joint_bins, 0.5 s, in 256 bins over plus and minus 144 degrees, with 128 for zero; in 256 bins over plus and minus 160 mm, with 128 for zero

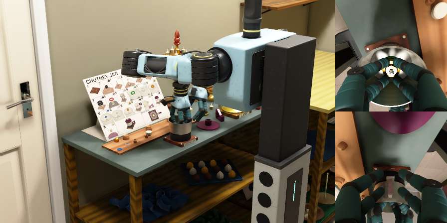R joints 46 48 -66 113 -103 70 47, 390 -81 79, -6 44 -90, -99 -15 0, 24, tips 18 -20 131, 19 20 131, -19 20 131, -19 -20 131. L joints 88 16 -110 103 -98 70 70, 381 3 74, 0 0 -100, 95 -32 0, 4, tips 19 10 131, 19 -10 131, -19 -10 131, -19 11 131. Torso joints 736. Base. Camera -919 1446 887, 64 -67 -36, -73 -69 -1

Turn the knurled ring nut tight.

128 128 128 128 128 128 128 56 128 128 128 128 128 128 128 128 128 128 128 128 127 127 127 127 128 127 125 12 128 128 128 128 128 128 128 128 128 128 128 128 128 128 128 128
